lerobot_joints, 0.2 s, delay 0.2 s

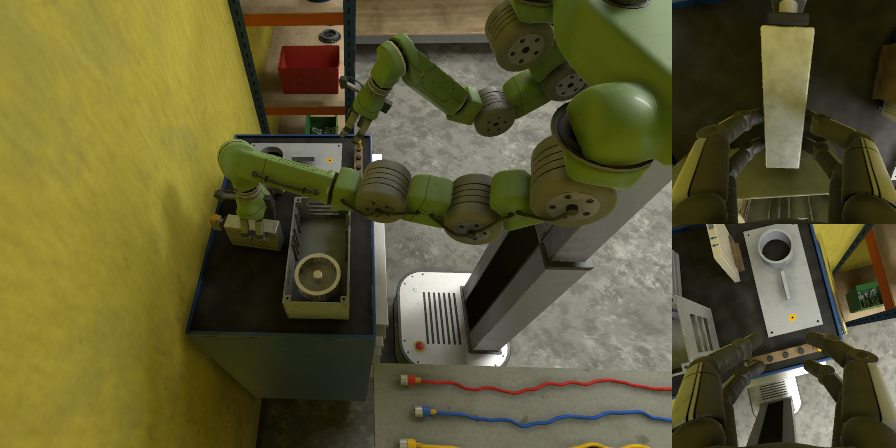R joints -5 -55 93 92 121 136 -128, 431 -194 181, 40 -9 -91, -21 -98 1, 47, tips 18 -31 146, 18 32 146, -18 31 146, -18 -32 146. L joints -13 43 35 20 138 122 -126, 660 68 81, 0 1 -100, -12 -99 0, 33, tips 18 24 145, 18 -25 146, -18 -25 146, -18 24 146. Torso joints 822. Base. Camera 412 613 926, 5 -55 -83, -100 -5 -3
{"right_j1.pos": -4.8, "right_j2.pos": -54.7, "right_j3.pos": 92.5, "right_j4.pos": 92.5, "right_j5.pos": 121.4, "right_j6.pos": 136.5, "right_j7.pos": -128.2, "right_grip.pos": 37, "right_thumb_x.pos": 18.2, "right_thumb_y.pos": -31.3, "right_thumb_z.pos": 146.0, "right_index_x.pos": 18.4, "right_index_y.pos": 31.7, "right_index_z.pos": 146.5, "right_middle_x.pos": -18.4, "right_middle_y.pos": 31.3, "right_middle_z.pos": 146.3, "right_ring_x.pos": -18.4, "right_ring_y.pos": -31.6, "right_ring_z.pos": 146.0, "left_j1.pos": -13.2, "left_j2.pos": 43.2, "left_j3.pos": 34.5, "left_j4.pos": 20.4, "left_j5.pos": 137.6, "left_j6.pos": 121.8, "left_j7.pos": -125.6, "left_grip.pos": 26, "left_thumb_x.pos": 18.4, "left_thumb_y.pos": 24.4, "left_thumb_z.pos": 145.2, "left_index_x.pos": 18.4, "left_index_y.pos": -24.6, "left_index_z.pos": 145.6, "left_middle_x.pos": -18.4, "left_middle_y.pos": -24.8, "left_middle_z.pos": 145.5, "left_ring_x.pos": -18.4, "left_ring_y.pos": 24.1, "left_ring_z.pos": 145.6, "t1.pos": 822.2, "forward.pos": 0.0, "left.pos": 0.0, "turn_left.pos": 0.0}

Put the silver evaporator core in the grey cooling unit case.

{"right_j1.pos": -4.8, "right_j2.pos": -54.9, "right_j3.pos": 92.5, "right_j4.pos": 92.7, "right_j5.pos": 121.4, "right_j6.pos": 136.4, "right_j7.pos": -128.2, "right_grip.pos": 37, "right_thumb_x.pos": 18.3, "right_thumb_y.pos": -31.2, "right_thumb_z.pos": 145.9, "right_index_x.pos": 18.4, "right_index_y.pos": 31.9, "right_index_z.pos": 146.4, "right_middle_x.pos": -18.4, "right_middle_y.pos": 31.4, "right_middle_z.pos": 146.2, "right_ring_x.pos": -18.4, "right_ring_y.pos": -31.0, "right_ring_z.pos": 146.0, "left_j1.pos": -13.8, "left_j2.pos": 43.3, "left_j3.pos": 37.2, "left_j4.pos": 21.0, "left_j5.pos": 134.4, "left_j6.pos": 126.6, "left_j7.pos": -118.4, "left_grip.pos": 14, "left_thumb_x.pos": 18.4, "left_thumb_y.pos": -7.9, "left_thumb_z.pos": 129.0, "left_index_x.pos": 18.4, "left_index_y.pos": 22.4, "left_index_z.pos": 117.6, "left_middle_x.pos": -18.4, "left_middle_y.pos": 21.1, "left_middle_z.pos": 118.5, "left_ring_x.pos": -18.4, "left_ring_y.pos": -22.2, "left_ring_z.pos": 118.3, "t1.pos": 822.3, "forward.pos": 0.2, "left.pos": 0.1, "turn_left.pos": 0.0}
